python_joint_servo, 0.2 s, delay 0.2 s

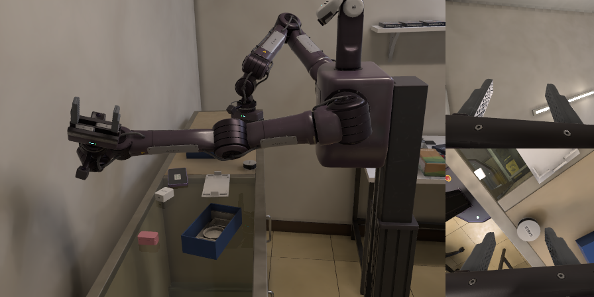R joints 141 38 -128 130 -63 28 110, 374 -152 115, 0 0 -100, 90 -43 0, 68. L joints 79 -1 47 23 27 104 124, 623 448 405, -42 53 74, -90 -30 -31, 72. Torso joints 796. Base. Camera 210 1217 605, 17 -92 -35, -98 -17 -5
right.servo_j([2.461, 0.662, -2.226, 2.262, -1.107, 0.487, 1.928])
right.gripper.move(0.068)
left.servo_j([1.370, -0.020, 0.812, 0.407, 0.469, 1.807, 2.171])
left.gripper.move(0.072)
torso.move(0.796)
base.move(0.000, 0.000, 0.000)

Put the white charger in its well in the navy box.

right.servo_j([2.306, 0.772, -2.227, 2.271, -1.166, 0.314, 1.537])
left.servo_j([1.189, 0.200, 0.115, 0.366, 0.371, 1.795, 2.106])
